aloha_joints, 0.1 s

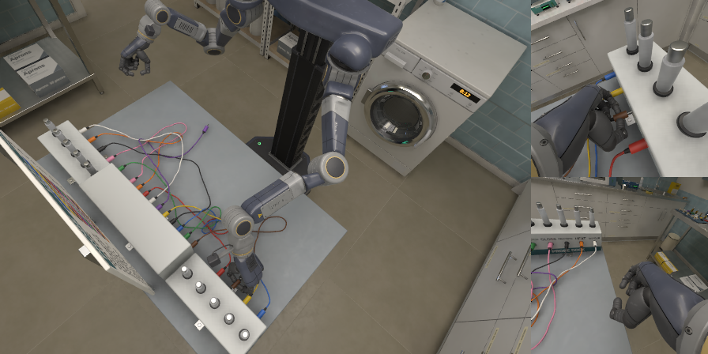R joints 87 38 -52 114 44 -88 33, 441 -399 131, 24 35 -91, 82 -58 0, 10, tips 17 29 107, 17 65 108, 7 44 74, -10 41 66, -21 39 60. L joints 30 72 -73 42 33 -77 113, 698 381 45, 35 -13 -93, 0 -99 14, 2, tips 17 -34 106, 19 -57 108, 7 -45 63, -10 -43 56, -22 -42 51. Torso joints 578. Base. Camera 804 471 982, -41 -26 -88, -67 73 10
[0.516, 1.265, -1.282, 0.736, 0.574, -1.351, 1.970, 0.02, 0.017, -0.034, 0.106, 0.019, -0.057, 0.108, 0.007, -0.045, 0.063, -0.010, -0.043, 0.056, -0.022, -0.042, 0.051, 1.512, 0.662, -0.915, 1.982, 0.775, -1.532, 0.584, 0.10, 0.017, 0.029, 0.107, 0.017, 0.065, 0.108, 0.007, 0.044, 0.074, -0.010, 0.041, 0.066, -0.021, 0.039, 0.060, 0.578, 0.000, 0.000, 0.000]

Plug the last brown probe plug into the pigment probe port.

[0.497, 1.269, -1.280, 0.709, 0.568, -1.347, 1.987, 0.00, 0.020, -0.053, 0.095, 0.023, -0.039, 0.096, 0.007, -0.045, 0.064, -0.010, -0.043, 0.057, -0.021, -0.041, 0.051, 1.511, 0.663, -0.916, 1.980, 0.775, -1.531, 0.584, 0.11, 0.017, 0.029, 0.106, 0.018, 0.065, 0.108, 0.007, 0.044, 0.074, -0.010, 0.041, 0.065, -0.021, 0.039, 0.060, 0.578, 0.000, 0.000, 0.000]
